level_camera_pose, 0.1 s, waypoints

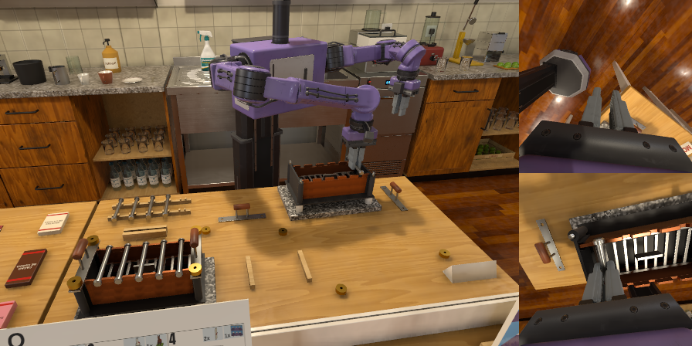R 304 505 947, 0 100 -1, -98 0 -18, 9. L 528 424 1220, 0 100 0, 59 0 -81, 18. Base. Camera 636, 0 49 87, 100 0 0
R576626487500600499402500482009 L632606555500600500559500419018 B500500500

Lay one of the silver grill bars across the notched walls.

R576629487500600499402500483000 L632606555500600500559501419018
